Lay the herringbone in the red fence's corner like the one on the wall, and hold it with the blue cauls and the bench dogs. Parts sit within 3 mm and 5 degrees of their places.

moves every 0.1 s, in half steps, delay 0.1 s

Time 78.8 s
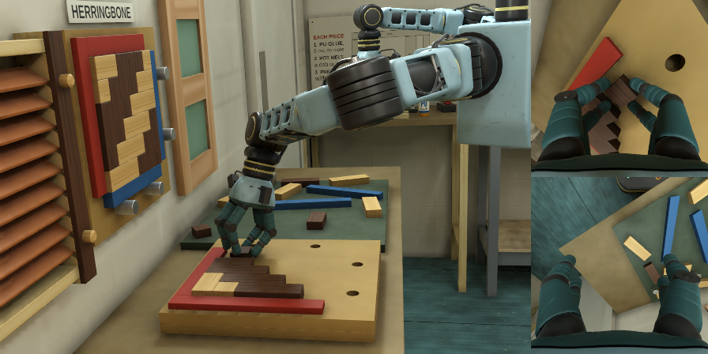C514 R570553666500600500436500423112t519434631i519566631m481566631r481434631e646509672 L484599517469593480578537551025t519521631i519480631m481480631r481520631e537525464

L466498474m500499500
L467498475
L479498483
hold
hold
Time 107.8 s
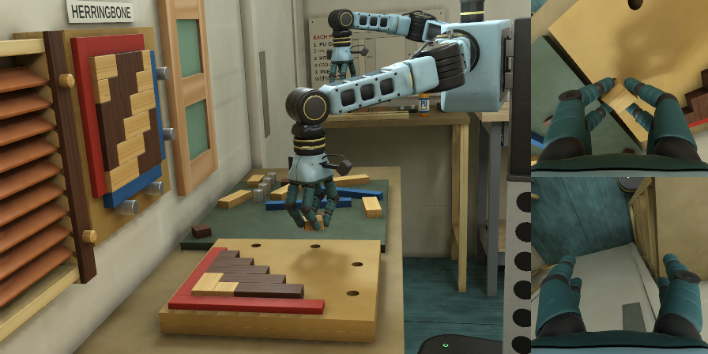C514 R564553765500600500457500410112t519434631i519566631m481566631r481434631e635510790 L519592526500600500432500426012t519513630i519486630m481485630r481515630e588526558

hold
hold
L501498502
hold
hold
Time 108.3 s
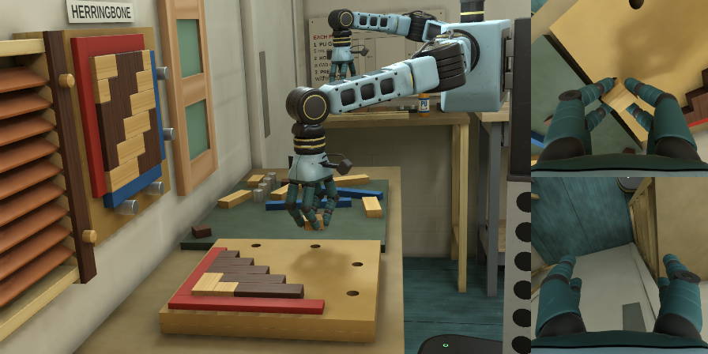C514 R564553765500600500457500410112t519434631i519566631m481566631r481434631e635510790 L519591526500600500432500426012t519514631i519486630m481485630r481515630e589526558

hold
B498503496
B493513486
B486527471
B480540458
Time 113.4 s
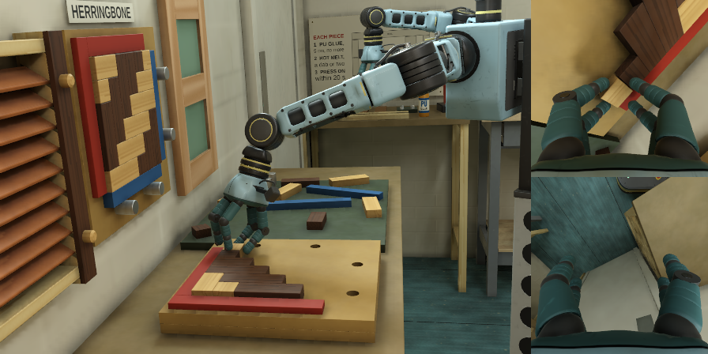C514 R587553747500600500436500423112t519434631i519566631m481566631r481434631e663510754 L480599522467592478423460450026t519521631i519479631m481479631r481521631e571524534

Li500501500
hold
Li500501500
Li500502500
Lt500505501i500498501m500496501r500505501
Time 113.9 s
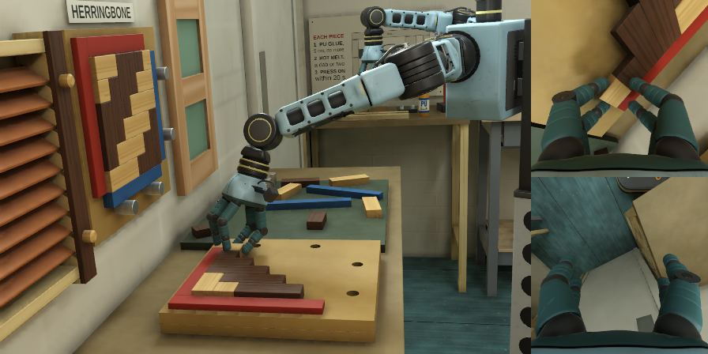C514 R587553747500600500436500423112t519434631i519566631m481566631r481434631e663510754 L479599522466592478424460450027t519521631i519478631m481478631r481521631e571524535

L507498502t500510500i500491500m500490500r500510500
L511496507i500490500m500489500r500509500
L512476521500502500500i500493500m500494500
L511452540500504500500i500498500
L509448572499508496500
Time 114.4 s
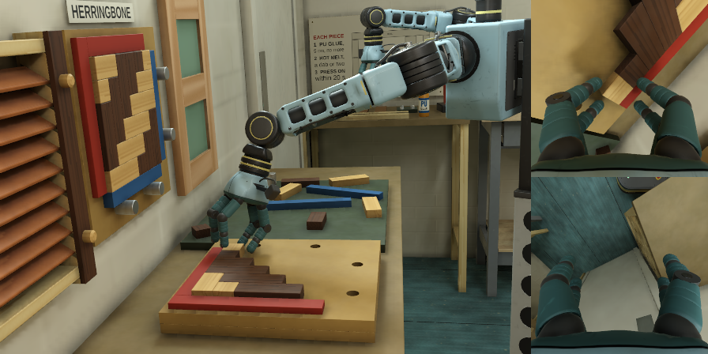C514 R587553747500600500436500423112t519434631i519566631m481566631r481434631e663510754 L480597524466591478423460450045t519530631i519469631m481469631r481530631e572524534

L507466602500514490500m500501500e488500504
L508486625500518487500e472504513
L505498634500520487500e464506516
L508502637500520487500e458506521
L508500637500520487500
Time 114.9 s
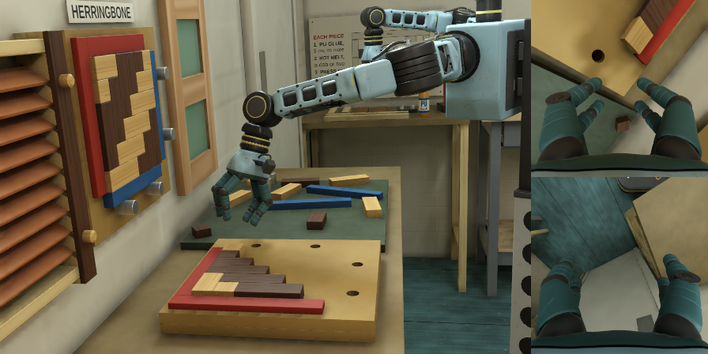C514 R587553747500600500436500423112t519434631i519566631m481566631r481434631e663510754 L482592547470593481416465459045t519531631i519469631m481470631r481530631e571523535

L509500636502520486500
L509500636502520486500
L508502637503520488500
L508502637503520488500
L508500637503522488500
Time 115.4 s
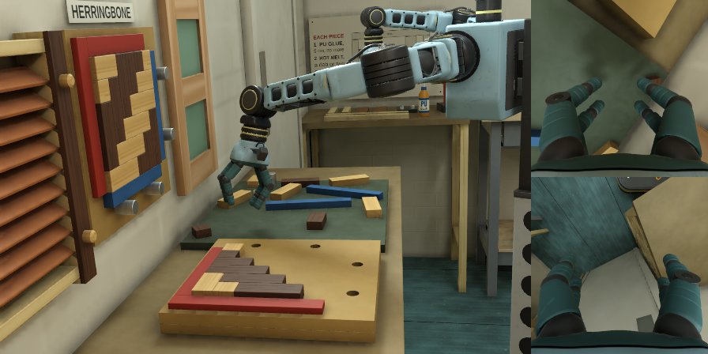C514 R587553747500600500436500423112t519434631i519566631m481566631r481434631e663510754 L483593576477596485408473472045t519531631i519469631m481470631r481530631e560524541

L509500636503522488500
L509500636501522489500
L508500635502520490500
L509500636504520489500
L509500636504520489500
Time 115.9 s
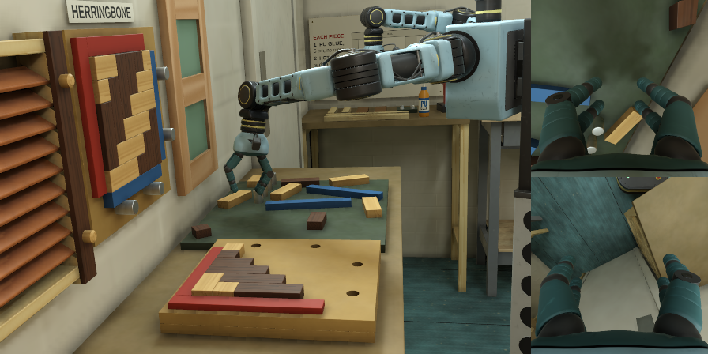C514 R587553747500600500436500423112t519434631i519566631m481566631r481434631e663510754 L484593605483598489403482487045t519531631i519469631m481470631r481530631e546527554

L509500636504522489500e447506594
L509502636504522489500e452502600
L506500636505522491500
L508500635505522491500
L508500635505522491500
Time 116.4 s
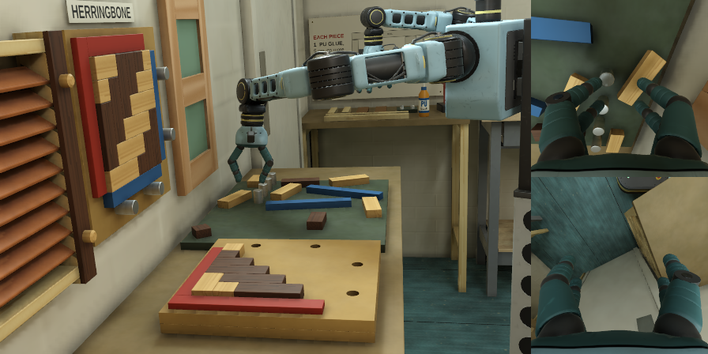C514 R587553747500600500436500423112t519434631i519566631m481566631r481434631e663510754 L485594635491599493400491502045t519531631i519469631m481470631r481530631e535528574

L508500635505522491500
L509500636507520492500
L508500635507520492500
L508502622505520493500
L507500605506518495500
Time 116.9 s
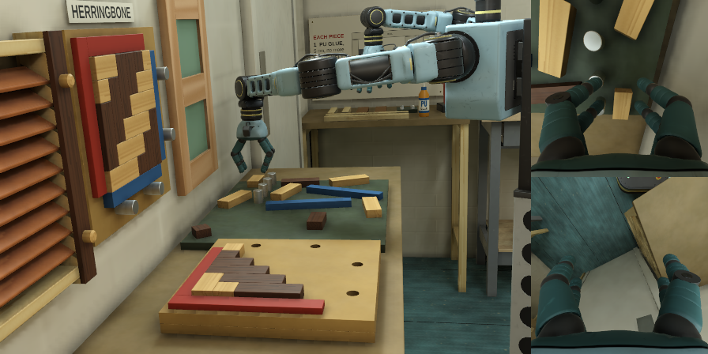C514 R587553747500600500436500423112t519434631i519566631m481566631r481434631e663510754 L487594664498600498402498517045t519531631i519469631m481470631r481530631e532530599

L507500569
L505498535
L502498509501502502500
hold
hold
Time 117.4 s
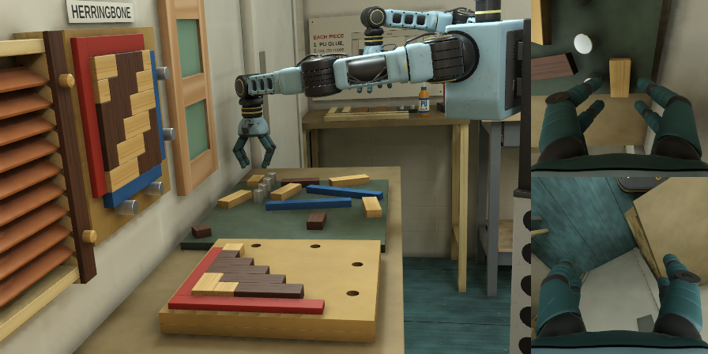C514 R587553748500600500436500423112t519434631i519566631m481566631r481434631e663510754 L488595676500600500403500524045t519531631i519469631m481470631r481530631e534531614

hold
hold
hold
L502500496
hold
L502500496
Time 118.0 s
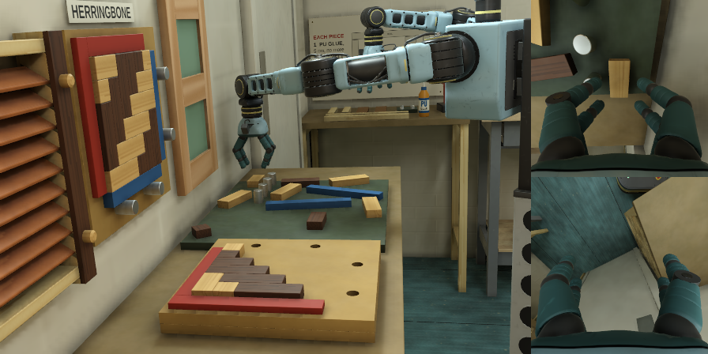C514 R587553748500600500436500423112t519434631i519566631m481566631r481434631e663510754 L487595675499600500403499524045t519531631i519469631m481470631r481530631e534531614

hold
hold
L499510496502500506500
L495520494504500515500
L494530492506500521500
L495530494505500522500
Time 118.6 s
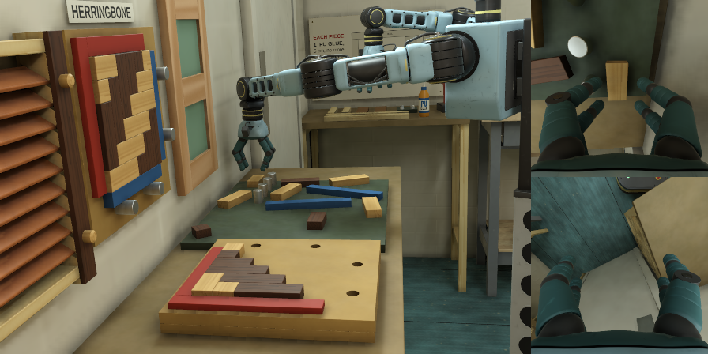C514 R587553748500600500436500423112t519434631i519566631m481566631r481434631e663510754 L486597675495600501403494524045t519531631i519469631m481470631r481530631e534532613

L499528496505500516500
L502522499
hold
L500506500
L493500501
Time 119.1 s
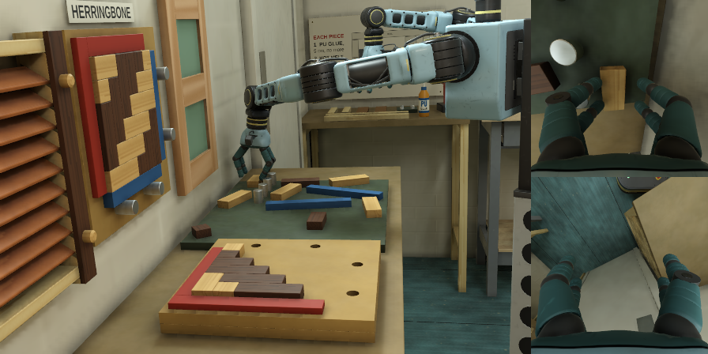C514 R587553748500600500436500423112t519434631i519566631m481566631r481434631e663510754 L486602675486599504404485524045t519531631i519469631m481470631r481530631e533534608

L487500503
L484500503
L487498503
L493492501
L499484498500500500500
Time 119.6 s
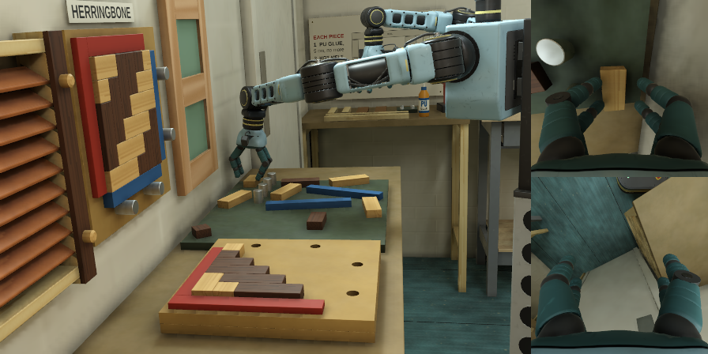C514 R587553748500600500436500423112t519434631i519566631m481566631r481434631e663510754 L483602675486599504404486524045t519531631i519469631m481470631r481530631e534534611

L503476497497500493500
L506472498496500485500
L510474497495500478500
L513478497495500478500
L513486497496500483500
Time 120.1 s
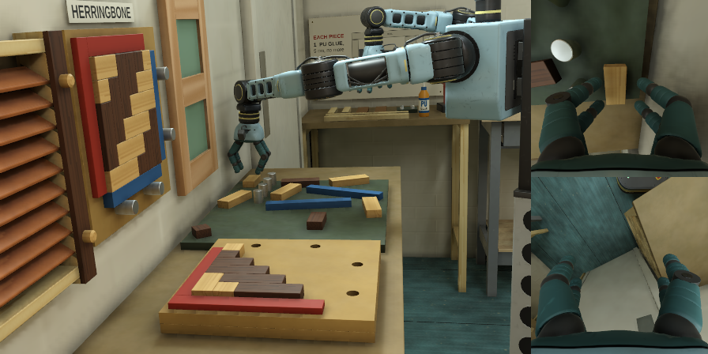C514 R587553747500600500436500423112t519434631i519566631m481566631r481434631e663510754 L483598675495600502403495524045t519531631i519469631m481470631r481530631e534533614

hold
hold
hold
hold
L504522499500500503500
L504544499
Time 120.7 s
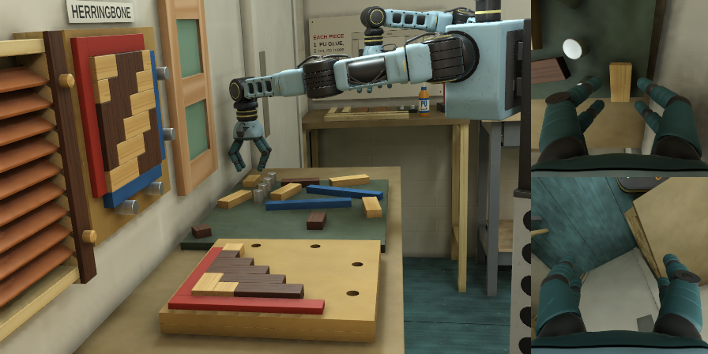C514 R587553747500600500436500423112t519434631i519566631m481566631r481434631e663510754 L484596675501600500403501524045t519531631i519469631m481470631r481530631e535532618

L504556499
L503550497
L503532497
hold
hold
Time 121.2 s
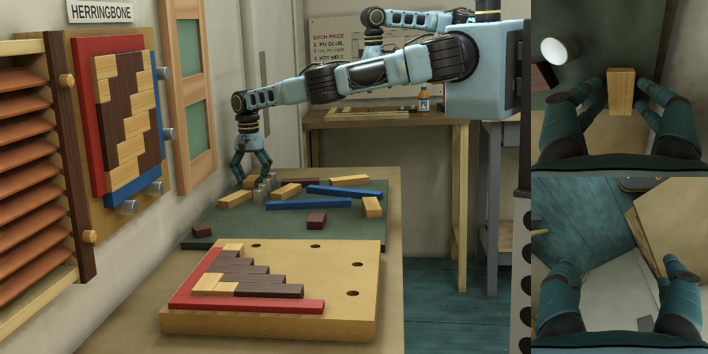C514 R587553748500600500436500423112t519434631i519566631m481566631r481434631e663510754 L484606675500600500403500524045t519531631i519469631m481470631r481530631e537536620

hold
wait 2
Lt500495500i500505500m500505500r500495500
hold
L503498497500498500500t500495500i500505500m500505500
Lt500495500i500505500m500505500r500495500
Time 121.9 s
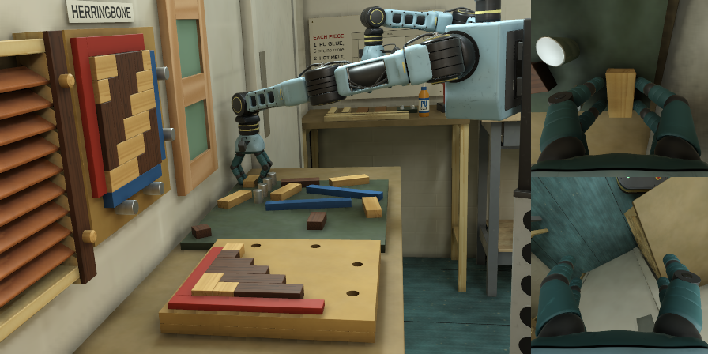C514 R587553748500600500436500423112t519434631i519566631m481566631r481434631e663510754 L484607675500600500403500524037t519526631i519473631m481473631r481527631e537537620

Lt500498500i500504499m500504499r500497500
L505492496t500496499i500508498m500508498r500492498
L505464496t500493498i500513496m500513496r500488497
L505428491t500492497i500513496m500513496r500487496
L509402470
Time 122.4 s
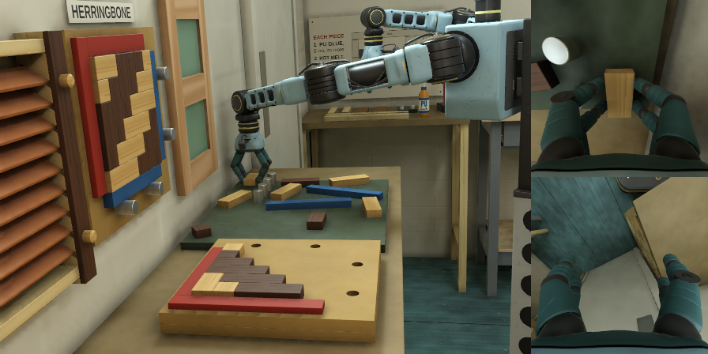C514 R587553748500600500436500423112t519434631i519566631m481566631r481434631e663510754 L485604675500600500403500523031t519524631i519476631m481477631r481524631e536536619

L509394441t500493498
L511406409
L511422389
L511434376
L510440372
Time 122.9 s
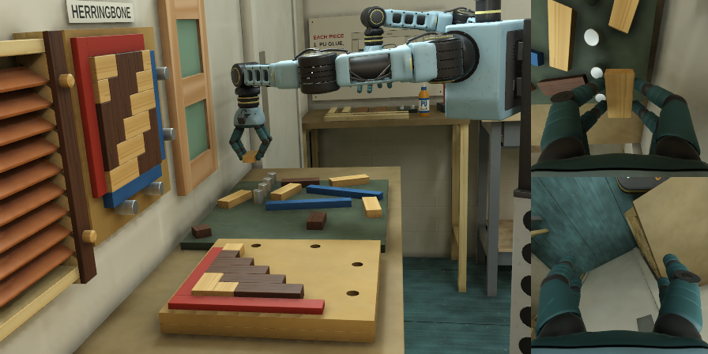C514 R587553747500600500436500423112t519434631i519566631m481566631r481434631e663510754 L486584660499600500403499523031t519523630i519476631m481477631r481524631e532527600

L510440372
L510440372499498498500
L510442372
L509448370
L509456367
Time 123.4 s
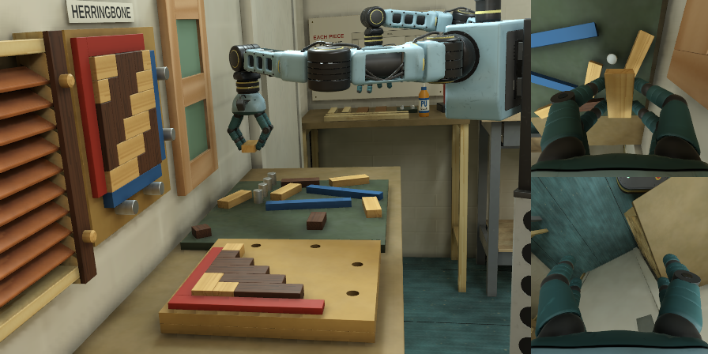C514 R587553747500600500436500423112t519434631i519566631m481566631r481434631e663510754 L487572633499600500403499522031t519523630i519477631m481477631r481524631e535524575

L509466364
L511476363
L511486360
L511494360499498498500
L511502360
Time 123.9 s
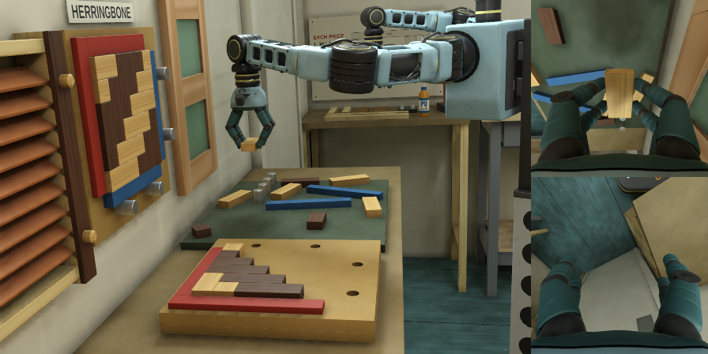C514 R587553747500600500436500423112t519434631i519566631m481566631r481434631e663510754 L489566604499600500402499522031t519523630i519477631m481477631r481524631e545523556

L511510363
L511516363
L512522365e556508452
Re497502500 L512526365e553510460
L512530368
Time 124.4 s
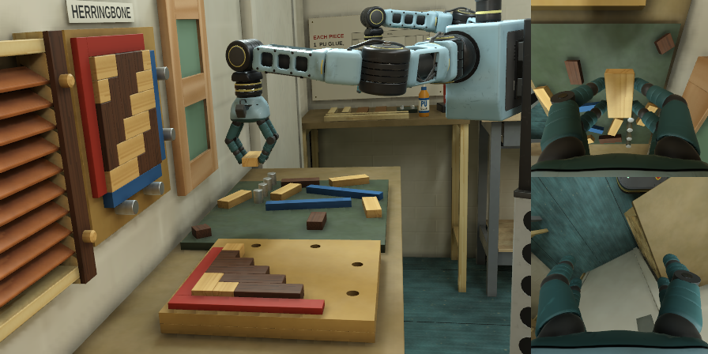C514 R587553747500600500436500423112t519434631i519566631m481566631r481434631e663510754 L491570575500600500402500521031t519523630i519477631m481477631r481524631e558524542

L512534368
L510538369498498501500
L510542369
L511544370
Re497500500 L511548370e517508492
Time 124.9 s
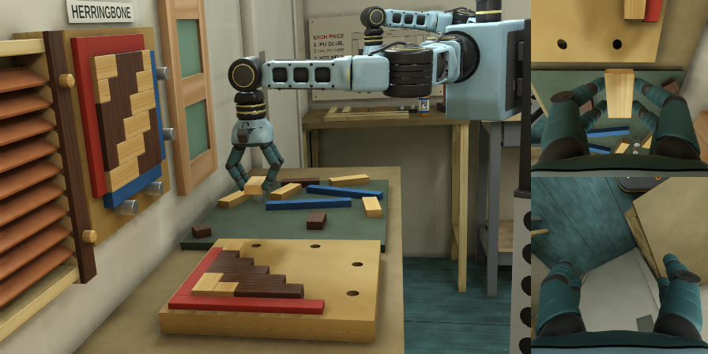C514 R587553747500600500436500423112t519434631i519566631m481566631r481434631e663510754 L492578547500600501402500521031t519523630i519477631m481477631r481524631e568525536

L511550373498498501500
L510550379
L509546390
L509540408
L506524441
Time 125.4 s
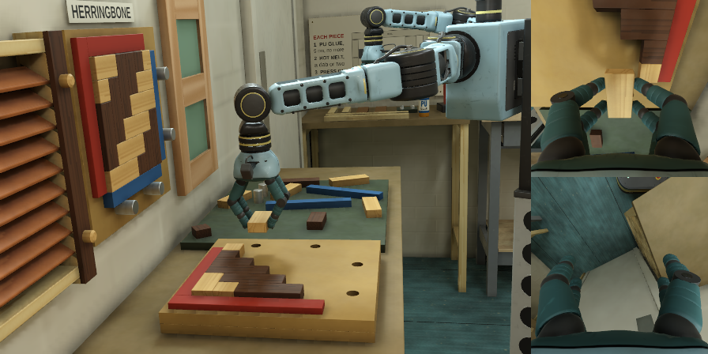C514 R587553747500600500436500423112t519434631i519566631m481566631r481434631e663510754 L494589521500600501402500520031t519523630i519477631m481477631r481524631e569526535

L503510472
hold
hold
hold
hold
